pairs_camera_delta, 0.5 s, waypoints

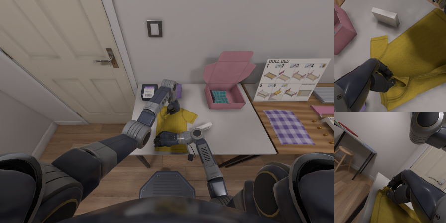R -54 198 677, -58 45 68, -82 -33 -48, 0, tips 16 43 123, 21 58 126, 4 55 125, -12 49 121, -27 52 109. L 11 9 800, -47 49 73, -88 -27 -39, 0, tips 16 -41 124, 21 -55 126, 5 -53 124, -13 -49 121, -28 -51 109. Base. Head 0 56. Camera 1486, 0 -56 -83

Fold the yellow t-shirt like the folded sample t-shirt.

R: position x=-6 y=+0 z=+1 rotation rx=+0.0 ry=+0.0 rz=+0.1 grip=+1 thumb thumb_x=+2 thumb_y=+18 thumb_z=-9 index index_x=-1 index_y=-16 index_z=-6 middle middle_x=+1 middle_y=-6 middle_z=-4 ring ring_x=+0 ring_y=+0 ring_z=+0 little little_x=+0 little_y=+0 little_z=+0 | L: position x=+4 y=+3 z=+3 rotation rx=+0.0 ry=+0.0 rz=+0.0 thumb thumb_x=+2 thumb_y=-22 thumb_z=-10 index index_x=-1 index_y=+14 index_z=-6 middle middle_x=+0 middle_y=+4 middle_z=-2 ring ring_x=+0 ring_y=+0 ring_z=+0 little little_x=+0 little_y=+0 little_z=+0 | base forward=+0 left=+0 turn_left=+0.0
